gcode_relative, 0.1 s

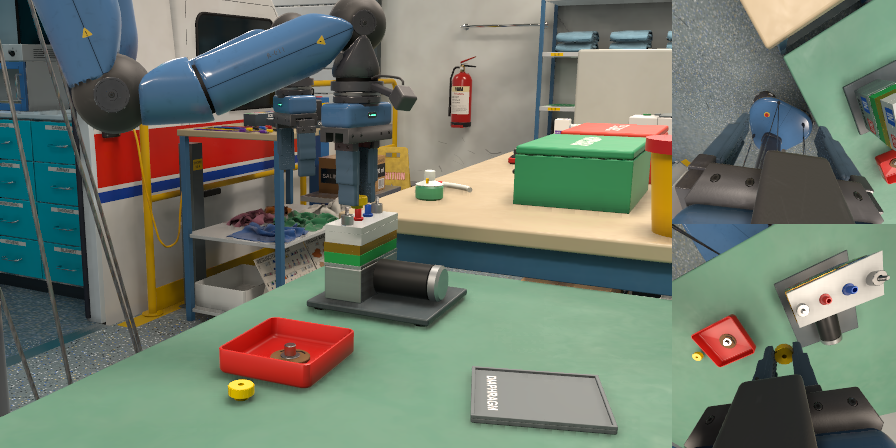R 489 -154 179, 1 0 -100, 70 72 0, 25. L 414 169 178, 3 0 -100, 31 -95 1, 94. Base. Camera 387 -1166 347, 7 98 -20, 100 -7 0

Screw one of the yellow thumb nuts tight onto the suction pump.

T1 G91 G1 X6.5 Y20.7 Z5.1 A-0.1 B0.0 C3.4 S15.7
